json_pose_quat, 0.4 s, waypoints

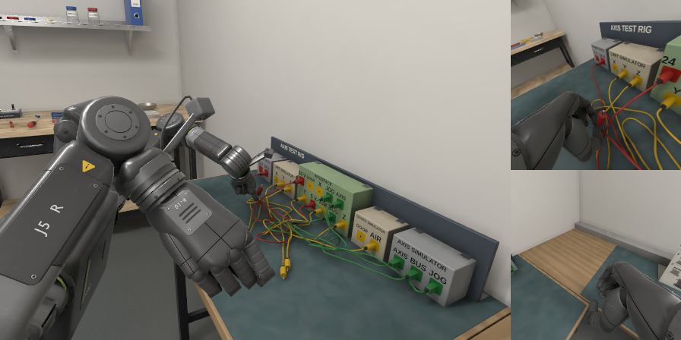R 442 -313 271, 40 27 -88, 56 -83 0, 13, tips 17 27 106, 17 67 107, 6 43 74, -10 41 66, -22 39 59. L 536 351 49, 37 4 -93, 12 -99 0, 0, tips 18 -36 107, 20 -48 108, 7 -44 68, -10 -42 60, -22 -40 55. Base. Camera 407 -646 531, 12 93 -35, 99 -12 2
{"right": {"position": [0.442, -0.313, 0.271], "rotation": [0.074, -0.926, -0.284, -0.236], "gripper": 0.013, "thumb": [0.017, 0.027, 0.106], "index": [0.017, 0.067, 0.107], "middle": [0.006, 0.043, 0.074], "ring": [-0.010, 0.041, 0.066], "little": [-0.022, 0.039, 0.059]}, "left": {"position": [0.536, 0.351, 0.049], "rotation": [0.010, -0.980, -0.060, -0.191], "gripper": 0.000, "thumb": [0.018, -0.036, 0.107], "index": [0.020, -0.048, 0.108], "middle": [0.007, -0.044, 0.068], "ring": [-0.010, -0.042, 0.060], "little": [-0.022, -0.040, 0.055]}, "base": [0.000, 0.000, 0.000]}

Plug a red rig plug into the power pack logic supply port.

{"right": {"position": [0.442, -0.312, 0.272], "rotation": [0.073, -0.926, -0.284, -0.236], "gripper": 0.012, "little": [-0.021, 0.039, 0.060]}, "left": {"position": [0.515, 0.429, 0.045], "rotation": [0.012, -0.979, -0.078, -0.189], "gripper": 0.001, "thumb": [0.019, -0.041, 0.104], "index": [0.021, -0.044, 0.104], "middle": [0.007, -0.044, 0.067], "ring": [-0.010, -0.042, 0.061], "little": [-0.021, -0.040, 0.054]}}
